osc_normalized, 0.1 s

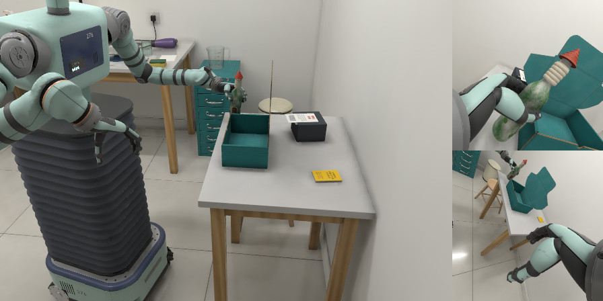R 423 -315 980, 0 0 -100, 59 81 0, 73, tips 13 -3 104, 18 83 105, 4 82 105. L 495 344 873, 52 -81 -27, -84 -54 2, 35, tips 13 -16 104, 17 -63 105, 3 -63 105. Base. Camera 923 -905 1420, -31 80 -51, 94 35 -1

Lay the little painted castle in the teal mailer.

[0.000, 0.000, 0.000, 0.000, 0.000, 0.000, -0.82, 0.000, 0.000, 0.000, 0.000, 0.000, 0.000, 0.000, 0.000, 0.000, 0.014, -0.025, 0.018, 0.095, 0.057, -0.007, 0.51, 0.000, 0.000, 0.000, 0.000, 0.000, 0.000, 0.000, 0.000, 0.000, 0.000, 0.000, 0.000]
